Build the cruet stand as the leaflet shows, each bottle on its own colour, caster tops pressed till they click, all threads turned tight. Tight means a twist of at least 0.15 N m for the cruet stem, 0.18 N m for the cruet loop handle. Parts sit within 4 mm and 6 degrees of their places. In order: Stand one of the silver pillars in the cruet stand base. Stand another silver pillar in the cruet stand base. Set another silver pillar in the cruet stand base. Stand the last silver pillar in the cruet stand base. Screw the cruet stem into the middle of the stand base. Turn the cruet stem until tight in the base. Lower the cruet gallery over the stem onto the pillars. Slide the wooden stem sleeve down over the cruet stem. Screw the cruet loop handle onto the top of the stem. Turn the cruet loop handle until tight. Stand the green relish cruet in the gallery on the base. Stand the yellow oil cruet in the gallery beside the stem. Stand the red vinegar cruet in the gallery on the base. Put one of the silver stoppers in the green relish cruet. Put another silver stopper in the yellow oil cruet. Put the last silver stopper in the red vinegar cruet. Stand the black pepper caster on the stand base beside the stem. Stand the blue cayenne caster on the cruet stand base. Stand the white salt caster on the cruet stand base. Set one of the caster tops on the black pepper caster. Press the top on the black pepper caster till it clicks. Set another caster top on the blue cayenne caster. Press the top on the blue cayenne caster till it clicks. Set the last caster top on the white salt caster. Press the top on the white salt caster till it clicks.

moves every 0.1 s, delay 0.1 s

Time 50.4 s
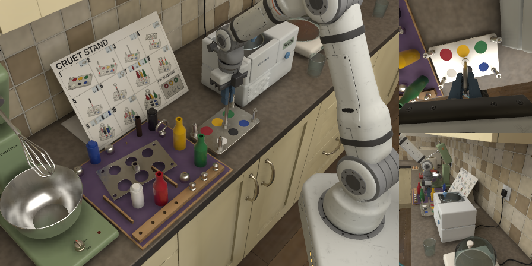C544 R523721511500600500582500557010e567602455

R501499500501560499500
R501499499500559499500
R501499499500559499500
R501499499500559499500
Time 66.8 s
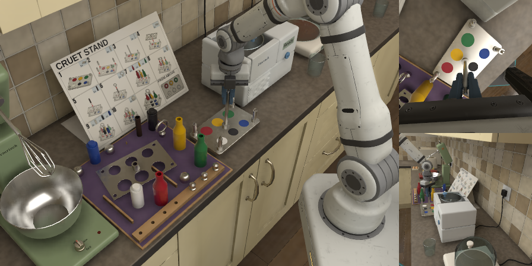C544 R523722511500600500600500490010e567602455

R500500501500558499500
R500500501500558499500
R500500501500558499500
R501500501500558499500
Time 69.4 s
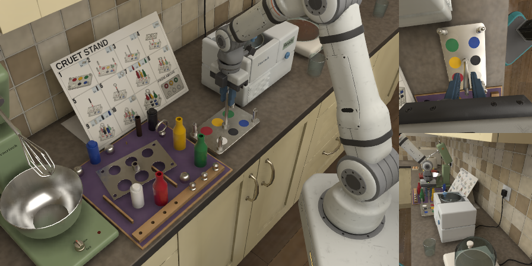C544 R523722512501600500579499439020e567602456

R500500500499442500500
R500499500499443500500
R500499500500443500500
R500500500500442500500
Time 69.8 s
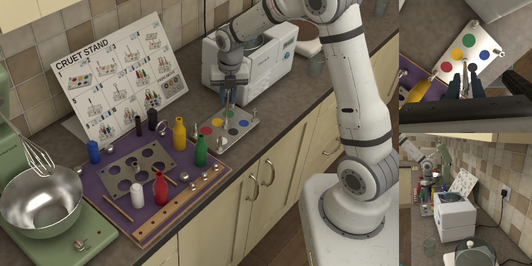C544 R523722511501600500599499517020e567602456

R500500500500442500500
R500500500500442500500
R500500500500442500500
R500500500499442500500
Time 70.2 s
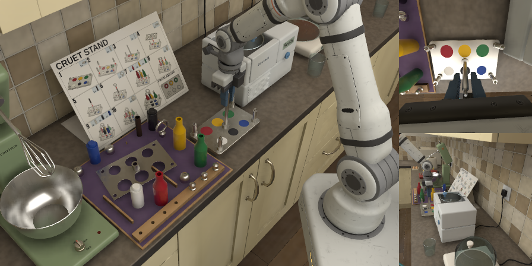C544 R523722512500600501554499584020e567602455

R500500500499442500500
R500500500500442500500
R500499500500442500500
R500499500500442500500
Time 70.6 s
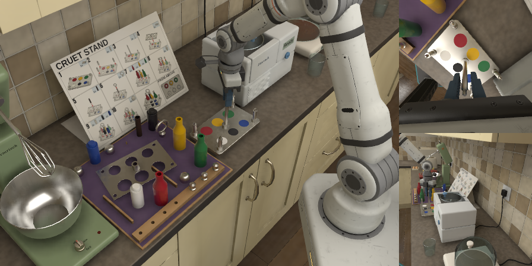C544 R523722512499600500473499596020e567602455

R500500500500443500500
R500500500500443500500
R500500500500442500500
R500500500499442500500
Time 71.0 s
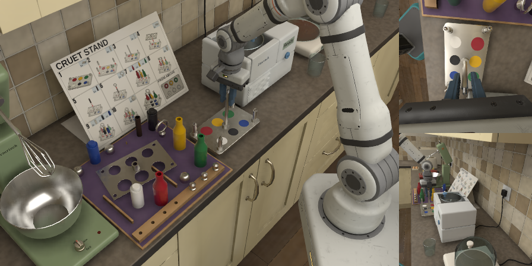C544 R523722511499600500411499545020e567602455

R500500500499442500500
R500500500500446500500
R501500500500465500500
hold
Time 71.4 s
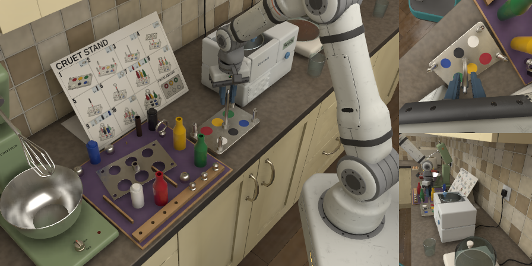C544 R523722512499600500406499465020e567602456

R500500500500498500500
hold
hold
hold
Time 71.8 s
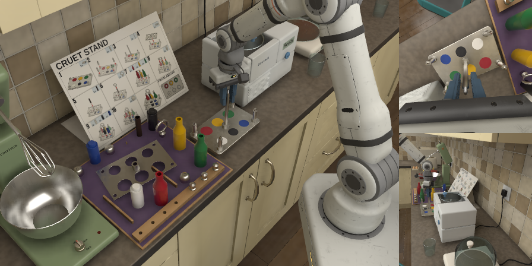C544 R523722511500600500411499454020e567602456

R500499500500503500480
R500499500500509500500
R500500500500527500500
R500500500500546500500
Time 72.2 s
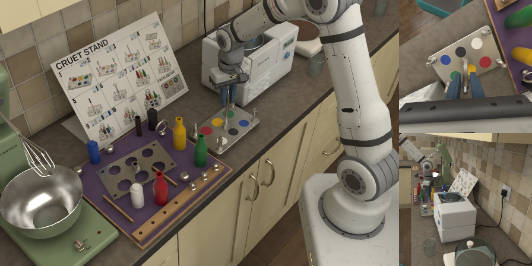C544 R523722511500600500409499459013e567602456

R500500500501556500500
R500500500501558500500
R500500500501558500500
R499500500501558500500
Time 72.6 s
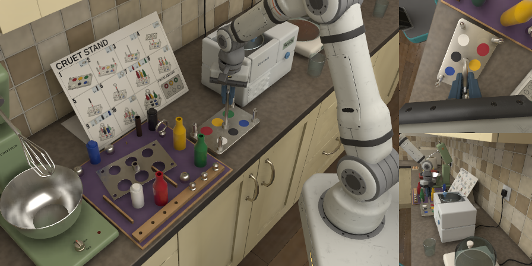C544 R523722511499600500405499531010e567602456

R499500500501558500500
R499500501501558500500
R499500501501558499500
R499500501501558499500
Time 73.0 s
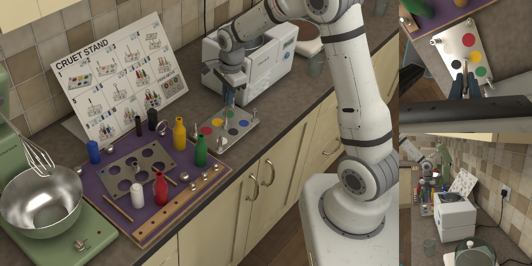C544 R523722511499600500459500591010e567602455

R499500501501558499500
R499500501501558499500
R499500501501558499500
R499500502501557499500
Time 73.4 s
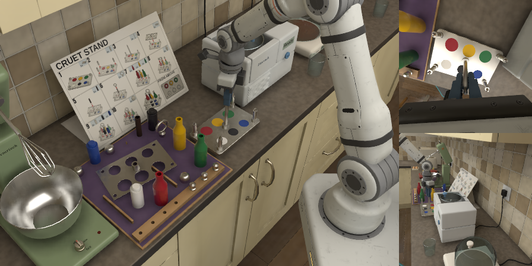C544 R523722511499600500541500591010e567602455

R499500502501557499500
R499500502501558499500
R500500502500558499500
R500500502500558499500
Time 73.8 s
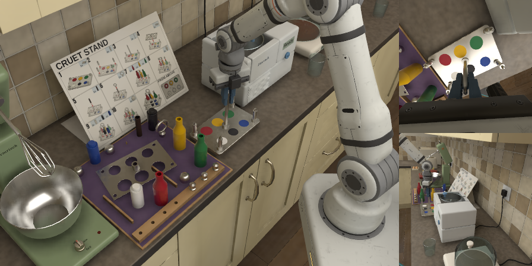C544 R523722511500600500595500532010e567602455

R500500502500558499500
R500500502500558499500
R500500502500558499500
R501500502500558499500
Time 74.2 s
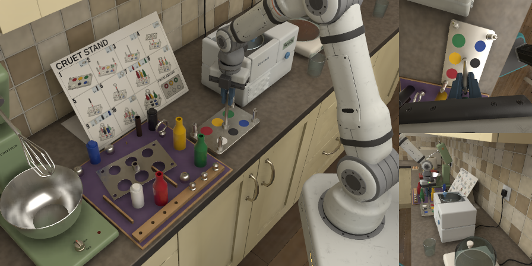C544 R523722511500600500587500451010e567602455

R501500502500558499500
R501500501500558499500
R501500501500558499500
R501500501500558499500
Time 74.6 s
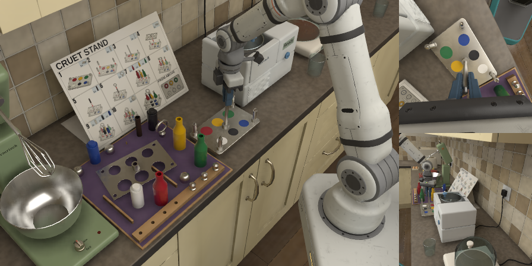C544 R523722511499600500522500402010e567602456

R501500501500558499500
R501500501500554499500
R501500500500534499500
R501500500500513500500
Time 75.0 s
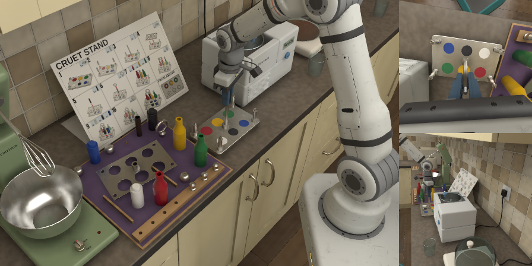C544 R523722511499600500444499417010e567602456

hold
hold
R500500500499497500510
R500500500499491500500
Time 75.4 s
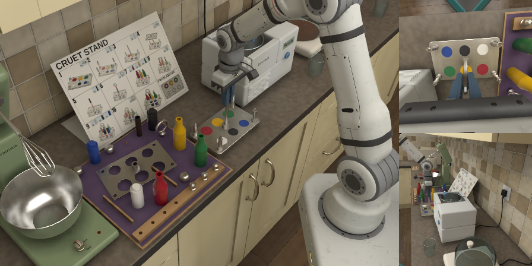C544 R523722511499600500434499424010e567602456

R501500500500472500500
R501500500500452500500
R500500500499442500500
R500500500499440500500
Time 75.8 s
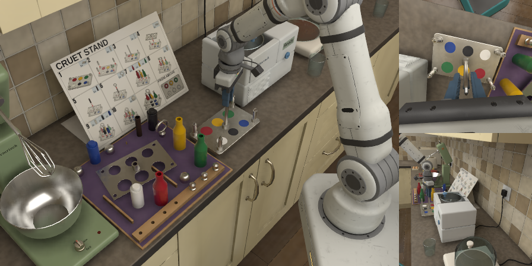C544 R523722511500600500467500406020e567602456

R500500500500440500500
R500500500500440500500
R500500500500440500500
R500500500499440500500
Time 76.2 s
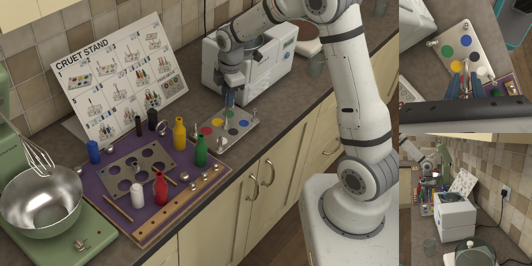C544 R523722511500600500551500414020e567602456

R500499500499440500500
R500499500500440500500
R500500500500440500500
R500500500500440500500
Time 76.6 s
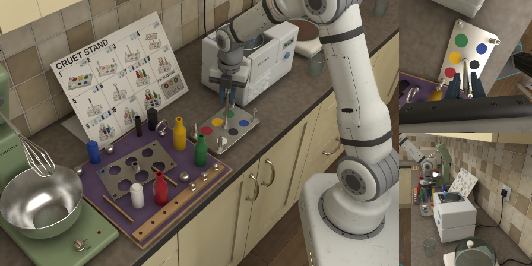C544 R523722512500600500598500483020e567602456

R500500500500440500500
R500500500500440500500
R500500500499440499500
R500500500499440499500
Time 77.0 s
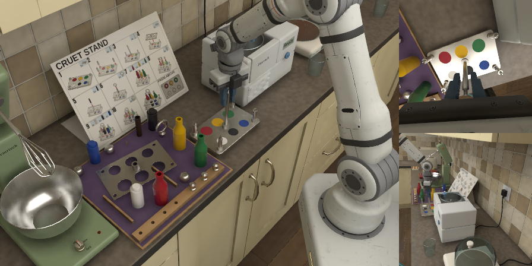C544 R523722511500600501577499564020e567602455

R500500500500440500500
R500500500500440501500
R501499500500440500500
R500500500499440500500
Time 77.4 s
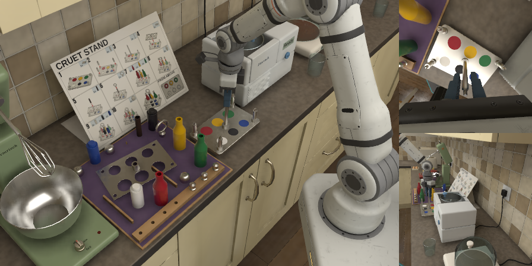C544 R523722511500600501501499600020e567602455

R500500500499440500500
R500500500500444500500
R500499500500464500500
R500499500500486500500
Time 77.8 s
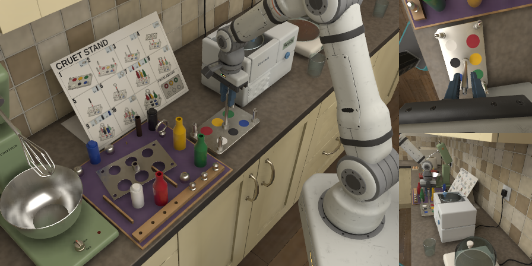C544 R523722512499600500426499567020e567602456

R500500500
hold
R500500500500501500480
R500500500500503500500
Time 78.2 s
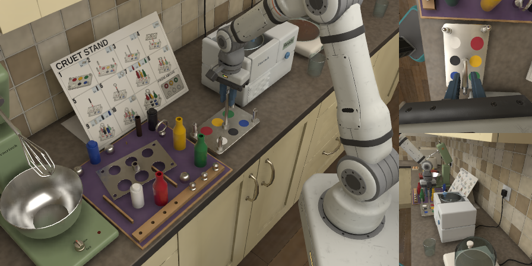C544 R523722511499600500418499557020e567602456

R500500500500509500500
R500500500500526500500
R499500501501544500500
R500500501501553500500
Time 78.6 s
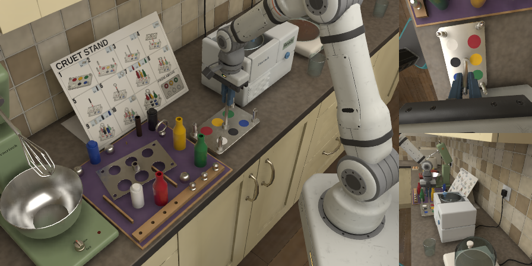C544 R523722511499600500435500576010e567602456

R499500501501555500500
R499500501501555500500
R499500501501555500500
R499500501501555500500
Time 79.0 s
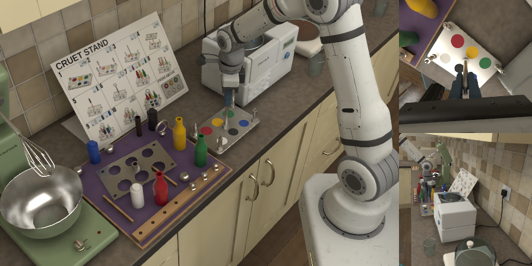C544 R523722511500600500509500600010e567602456

R500500501501555499500
R500500501501555499500
R500500501501553499500
R500500501501541499500
